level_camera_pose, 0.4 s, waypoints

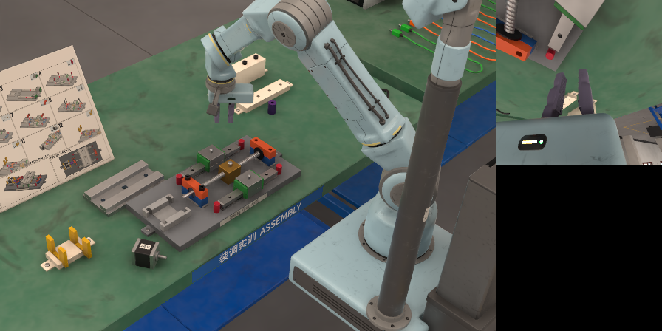R -20 1111 1542, 0 100 0, -100 0 -6, 21. Base. Camera 1217, 3 63 77, 100 -4 0
R495778635500600500400500494021 B500500500

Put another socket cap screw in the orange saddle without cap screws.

R500778663499600500422499438021
